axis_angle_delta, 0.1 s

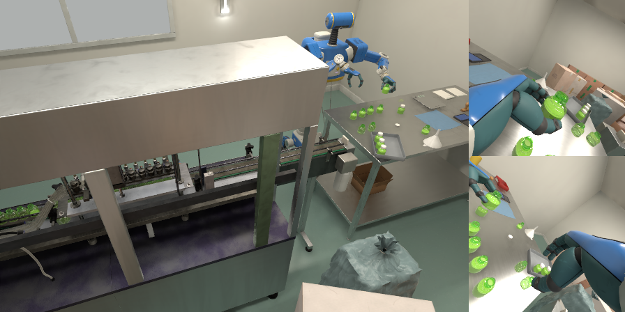R 521 -67 1183, 32 9 -94, 77 55 32, 52, tips 15 13 124, 21 80 125, 4 80 125. L 520 241 1100, 53 -78 -34, -83 -56 0, 42, tips 16 -16 124, 22 -73 125, 5 -73 125. Base. Camera 2235 -1573 2236, -73 25 -63, 32 95 0

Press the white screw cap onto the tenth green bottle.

right position: -0.1 -0.2 0.0; rotation: 0.99 -0.17 0.01 0.2; gripper: 5.2; thumb: 0.0 0.0 0.0; index: 0.0 0.0 0.0; middle: 0.0 0.0 0.0
left position: -0.1 -0.2 0.1; rotation: 0.93 -0.37 -0.05 0.2; gripper: 2.7; thumb: 0.3 -3.1 -0.8; index: -0.1 2.4 -0.7; middle: -0.1 0.8 -0.2
base: 0.4 4.2 0.0
